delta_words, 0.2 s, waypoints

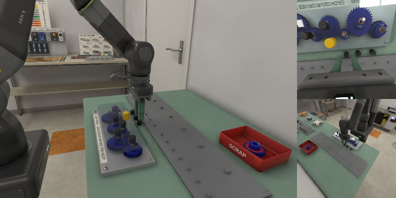R -26 293 606, 0 100 0, -33 0 94, 29. Base. Camera 323, 1 35 93, 100 -3 0

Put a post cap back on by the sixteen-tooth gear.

R down 26 tipaway 0 B500499500
